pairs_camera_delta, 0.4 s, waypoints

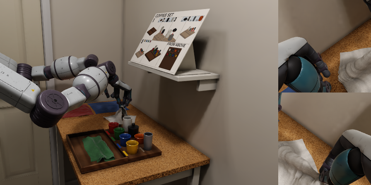R -101 74 1391, -4 97 25, 85 -10 52, 0, tips 20 49 153, 26 63 154, 6 60 153. L -191 18 1554, -3 97 25, -93 7 -37, 9, tips 21 -43 153, 30 -73 155, 6 -72 154. Base. Camera 570, 4 -97 -26

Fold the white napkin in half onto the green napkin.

R: position x=+17 y=+22 z=+8 rotation rx=+0.1 ry=+0.0 rz=+0.0 thumb thumb_x=+5 thumb_y=+28 thumb_z=-12 index index_x=+3 index_y=-18 index_z=-8 middle middle_x=+1 middle_y=-7 middle_z=-4 | L: position x=+12 y=+10 z=+4 grip=+13 thumb thumb_x=+1 thumb_y=+7 thumb_z=+1 index index_x=+0 index_y=-8 index_z=+0 middle middle_x=+0 middle_y=-9 middle_z=+0 | base forward=+0 left=+0 turn_left=+0.0
